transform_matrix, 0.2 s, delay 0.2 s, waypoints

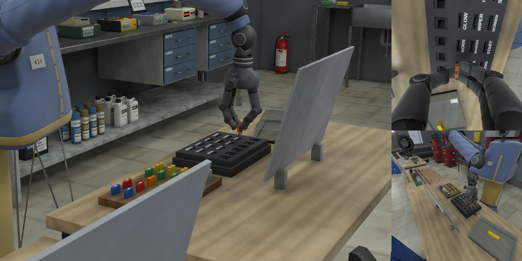R 776 61 98, -1 1 -100, -96 26 2, 5, tips 0 -14 176, 15 14 178, -15 14 178. Base. Camera 1140 -1853 624, -25 93 -27, 97 26 1
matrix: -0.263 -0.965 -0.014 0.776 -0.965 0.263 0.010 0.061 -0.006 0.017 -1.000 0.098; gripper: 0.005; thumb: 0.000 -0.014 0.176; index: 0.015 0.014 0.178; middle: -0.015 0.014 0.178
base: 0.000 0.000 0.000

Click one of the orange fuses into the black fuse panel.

matrix: -0.255 -0.966 -0.041 0.775 -0.967 0.254 0.021 0.062 -0.010 0.045 -0.999 0.087; gripper: 0.000; thumb: 0.000 -0.009 0.174; index: 0.015 0.010 0.176; middle: -0.015 0.010 0.177
